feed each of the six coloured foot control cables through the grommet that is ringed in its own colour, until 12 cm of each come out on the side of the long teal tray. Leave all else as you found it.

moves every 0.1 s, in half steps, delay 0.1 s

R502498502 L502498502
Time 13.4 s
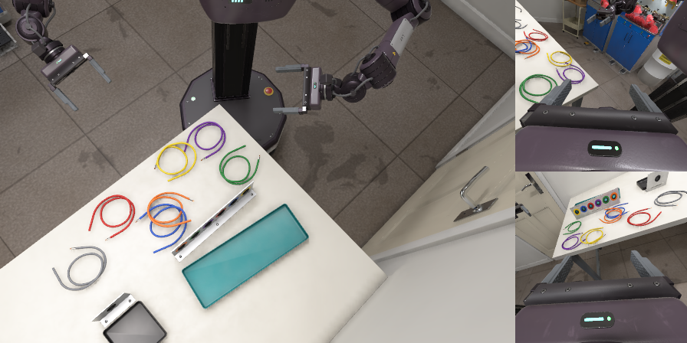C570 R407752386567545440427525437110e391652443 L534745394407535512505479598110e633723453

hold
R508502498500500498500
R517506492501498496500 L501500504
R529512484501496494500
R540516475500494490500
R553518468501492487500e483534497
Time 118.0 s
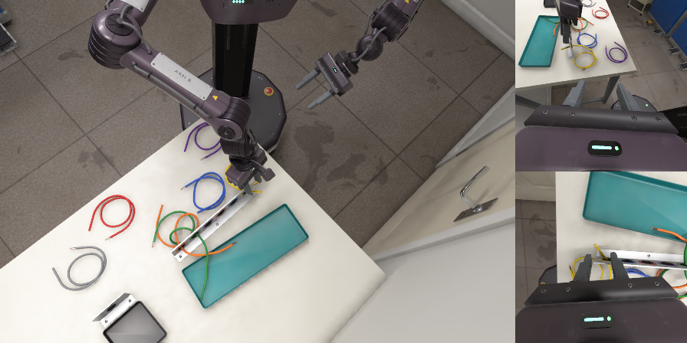C570 R521766327524595482439500421036e441673376 L554743387430561463453500588060e642689477

R511558494501498504500
R506558491
R494534483
R485510479
R487498486
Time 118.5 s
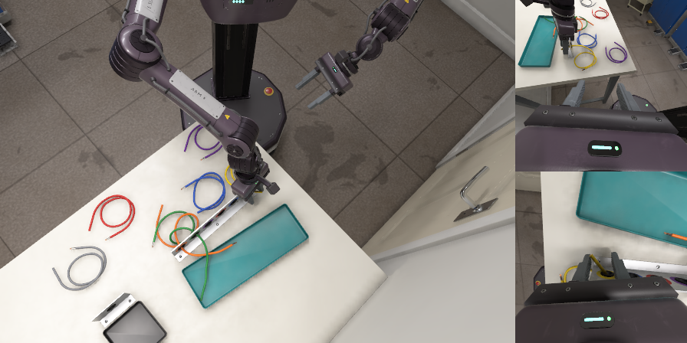C570 R522779323522596484440500420038e450681373 L553743387430561463453500588060e642689477

hold
hold
R498498502500500500462
hold
hold
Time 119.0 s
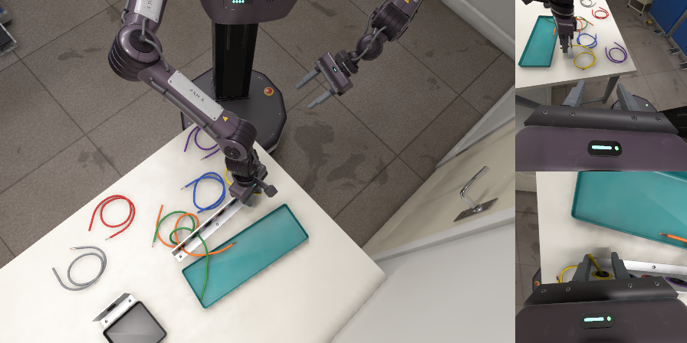C570 R522779323522596484440500420038e450681373 L553743387430561463453500588060e642689477

hold
hold
hold
hold
hold
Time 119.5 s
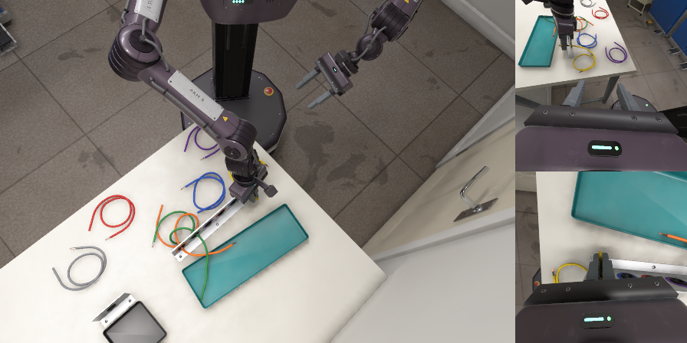C570 R522779323522596484440500420004e450681373 L553743387430561463453500588060e642689477

R500498498500502498500
R508498478497512495500
R518498457492524491500
R522498448490530490500
R521498444488532490500
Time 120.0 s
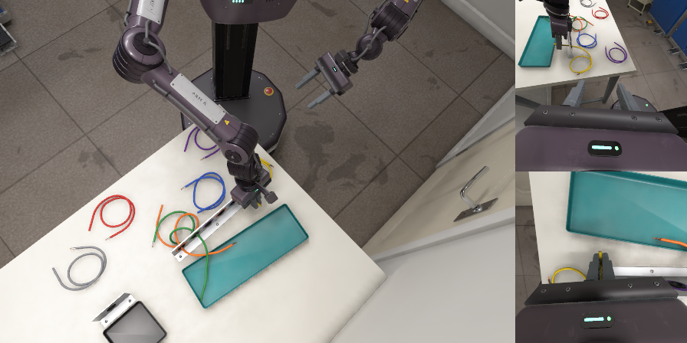C570 R525778315524594476429500430004e453683373 L553743387430561463453500588060e642689477

R521498444488530490500
R521498446486530491500
R519496447486530491500
R519496447486530491500
R519496447486530493500
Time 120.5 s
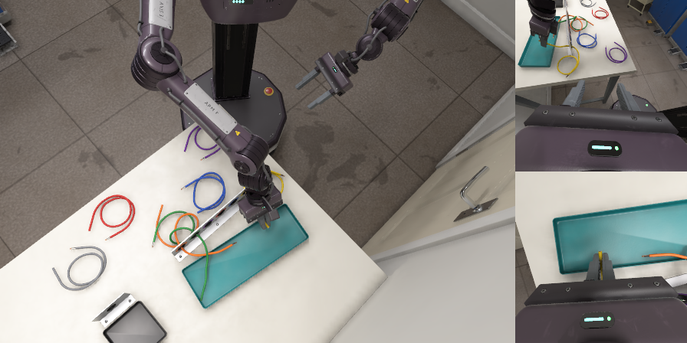C570 R531778299522589459412500453004e462689373 L553743387430561463453500588060e642689477

R519496447485530495500
R519494447485530495500
R516494452485528495500
R508496472491518496500
hold
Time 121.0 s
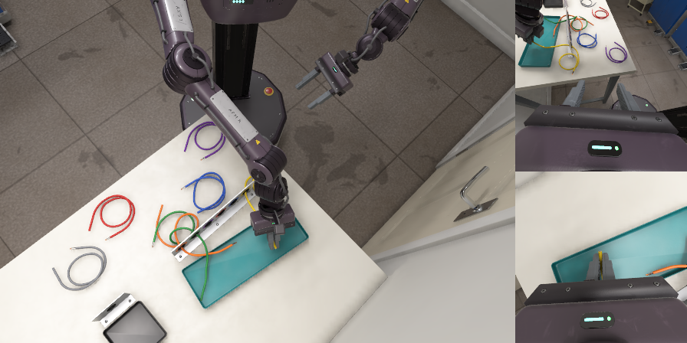C570 R536778286513583445403500476004e477696376 L554743387430561463453500588060e642689477

hold
hold
hold
hold
hold
R497498505
